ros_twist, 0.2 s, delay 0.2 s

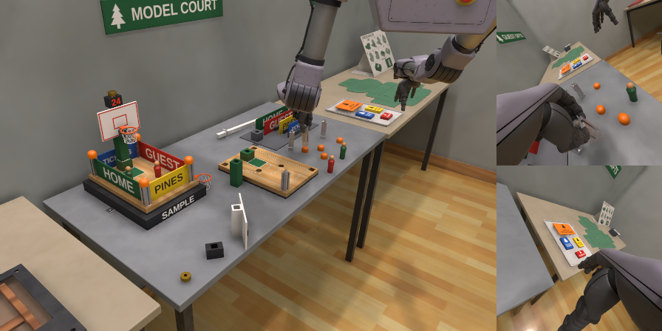R 618 -139 180, 0 0 -100, 100 0 0, 96, tips 15 -12 123, 26 105 124, 5 106 125, -16 106 122, -40 102 103. L 396 268 127, 4 -11 -99, -92 38 -8, 16, tips 15 -30 124, 22 -62 125, 5 -61 125, -12 -42 57, -28 -39 52. Base. Camera -1058 277 753, 86 13 -49, 16 -99 1

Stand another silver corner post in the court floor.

right_twist: {linear: {x: 0.000, y: 0.000, z: 0.000}, angular: {x: 0.00, y: 0.00, z: 0.00}}
right_gripper: {position: 0.096}
right_thumb: {thumb_x: 0.000, thumb_y: 0.000, thumb_z: 0.000}
right_index: {index_x: 0.000, index_y: 0.000, index_z: 0.000}
right_middle: {middle_x: 0.000, middle_y: 0.000, middle_z: 0.000}
right_ring: {ring_x: 0.000, ring_y: 0.000, ring_z: 0.000}
right_little: {little_x: 0.000, little_y: 0.000, little_z: 0.000}
left_twist: {linear: {x: -0.236, y: -0.030, z: 0.011}, angular: {x: -0.14, y: -0.09, z: -0.19}}
left_gripper: {position: 0.002}
left_thumb: {thumb_x: 0.000, thumb_y: 0.000, thumb_z: 0.000}
left_index: {index_x: 0.000, index_y: 0.000, index_z: 0.000}
left_middle: {middle_x: 0.000, middle_y: 0.000, middle_z: 0.000}
left_ring: {ring_x: 0.000, ring_y: 0.000, ring_z: 0.000}
left_little: {little_x: 0.000, little_y: 0.000, little_z: 0.000}
cmd_vel: {linear: {x: 0.000, y: 0.000}, angular: {z: 0.00}}
